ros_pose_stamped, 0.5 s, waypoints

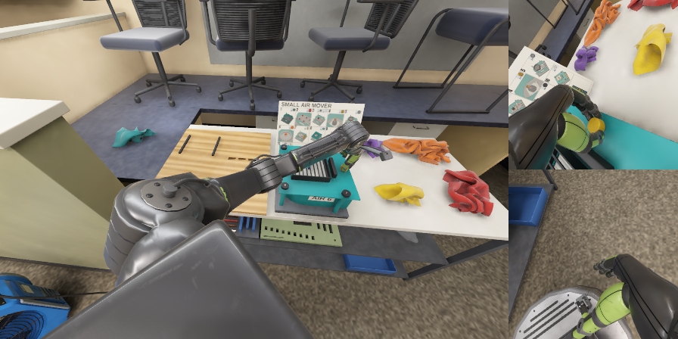R 141 -260 500, 16 70 -69, 54 -65 -53, 96, tips 15 -12 123, 21 106 124, 4 106 125, -13 107 122, -28 104 102. L 673 200 922, -2 2 -100, -100 -8 2, 20, tips 15 -28 124, 23 -61 126, 6 -65 125, -10 -43 56, -22 -41 51. Base. Head 50 47. Camera 73 61 1423, 44 53 -73, 77 -64 0
right_pose: {position: {x: 0.1410, y: -0.2600, z: 0.5001}, orientation: {x: -0.890, y: -0.235, z: -0.182, w: 0.346}}
right_gripper: {position: 0.0960}
right_thumb: {thumb_x: 0.0150, thumb_y: -0.0121, thumb_z: 0.1230}
right_index: {index_x: 0.0211, index_y: 0.1057, index_z: 0.1242}
right_middle: {middle_x: 0.0040, middle_y: 0.1064, middle_z: 0.1253}
right_ring: {ring_x: -0.0125, ring_y: 0.1068, ring_z: 0.1216}
right_little: {little_x: -0.0281, little_y: 0.1044, little_z: 0.1022}
left_pose: {position: {x: 0.6731, y: 0.1995, z: 0.9218}, orientation: {x: -0.734, y: 0.679, z: 0.015, w: 0.001}}
left_gripper: {position: 0.0200}
left_thumb: {thumb_x: 0.0149, thumb_y: -0.0280, thumb_z: 0.1242}
left_index: {index_x: 0.0235, index_y: -0.0609, index_z: 0.1256}
left_middle: {middle_x: 0.0060, middle_y: -0.0650, middle_z: 0.1252}
left_ring: {ring_x: -0.0099, ring_y: -0.0430, ring_z: 0.0557}
left_little: {little_x: -0.0217, little_y: -0.0414, little_z: 0.0508}
base: {forward: 0.0000, left: 0.0000, turn_left: 0.000}
head: {pan: 0.877, tilt: 0.813}

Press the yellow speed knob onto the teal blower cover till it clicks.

right_pose: {position: {x: 0.1409, y: -0.2596, z: 0.5003}, orientation: {x: -0.890, y: -0.235, z: -0.183, w: 0.346}}
right_thumb: {thumb_x: 0.0149, thumb_y: -0.0120, thumb_z: 0.1231}
right_index: {index_x: 0.0211, index_y: 0.1056, index_z: 0.1243}
right_middle: {middle_x: 0.0039, middle_y: 0.1063, middle_z: 0.1253}
right_ring: {ring_x: -0.0126, ring_y: 0.1067, ring_z: 0.1216}
right_little: {little_x: -0.0282, little_y: 0.1043, little_z: 0.1022}
left_pose: {position: {x: 0.6731, y: 0.1995, z: 0.9178}, orientation: {x: -0.734, y: 0.679, z: 0.015, w: 0.001}}
left_gripper: {position: 0.0043}
left_thumb: {thumb_x: 0.0154, thumb_y: -0.0504, thumb_z: 0.1172}
left_index: {index_x: 0.0220, index_y: -0.0509, index_z: 0.1221}
left_middle: {middle_x: 0.0060, middle_y: -0.0530, middle_z: 0.1202}
left_ring: {ring_x: -0.0099, ring_y: -0.0430, ring_z: 0.0567}
left_little: {little_x: -0.0208, little_y: -0.0402, little_z: 0.0520}
base: {forward: 0.0005, left: 0.0005, turn_left: 0.000}
